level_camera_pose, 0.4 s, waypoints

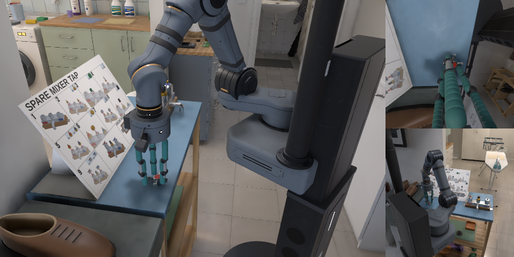R -101 533 661, 0 100 0, 81 0 59, 40. Base. Camera 563, 1 50 87, 100 -2 0
R475633415500600500581500559040 B500500500

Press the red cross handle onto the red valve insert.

R475636415500600500581500559040
